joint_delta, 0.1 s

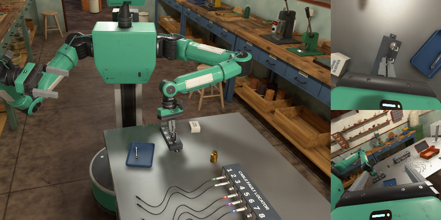R joints 61 28 -13 81 -69 87 -30, 674 -195 381, 7 98 -17, 97 -10 -20, 110. L joints 93 50 -104 127 -111 81 101, 499 215 48, 25 9 -96, 36 -93 0, 2. Torso joints 604. Camera 1544 65 792, -85 9 -51, 9 100 4

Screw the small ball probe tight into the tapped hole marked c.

R501500500499500500500500 L518548480511510411176498 T499
